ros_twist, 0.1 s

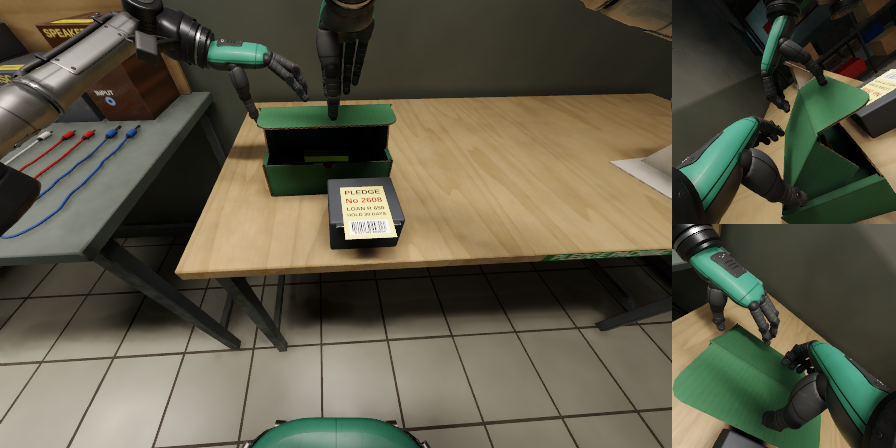R 640 6 188, 0 2 -100, 100 6 0, 75, tips 17 -1 124, 21 90 125, 4 89 125, -13 90 122, -27 92 108. L 705 112 147, 6 -42 -91, -14 90 -42, 90, tips 16 5 124, 21 -100 125, 4 -99 126, -13 -101 121, -27 -100 105. Base. Head 0 30. Camera 235 0 336, 65 0 -76, 0 -100 0

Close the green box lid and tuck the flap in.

right_twist: {linear: {x: 0.019, y: 0.006, z: 0.088}, angular: {x: 0.00, y: 0.29, z: 0.11}}
right_gripper: {position: 0.072}
right_thumb: {thumb_x: 0.000, thumb_y: 0.000, thumb_z: 0.000}
right_index: {index_x: 0.000, index_y: 0.000, index_z: 0.000}
right_middle: {middle_x: 0.000, middle_y: 0.000, middle_z: 0.000}
right_ring: {ring_x: 0.000, ring_y: 0.000, ring_z: 0.000}
right_little: {little_x: 0.000, little_y: 0.000, little_z: 0.000}
left_twist: {linear: {x: 0.057, y: -0.029, z: -0.045}, angular: {x: -0.01, y: 0.01, z: 0.11}}
left_gripper: {position: 0.091}
left_thumb: {thumb_x: 0.000, thumb_y: 0.000, thumb_z: 0.000}
left_index: {index_x: 0.000, index_y: 0.000, index_z: 0.000}
left_middle: {middle_x: 0.000, middle_y: 0.000, middle_z: 0.000}
left_ring: {ring_x: 0.000, ring_y: 0.000, ring_z: 0.000}
left_little: {little_x: 0.000, little_y: 0.000, little_z: 0.000}
cmd_vel: {linear: {x: 0.000, y: 0.000}, angular: {z: 0.00}}
head: {pan: 0.00, tilt: 0.00}
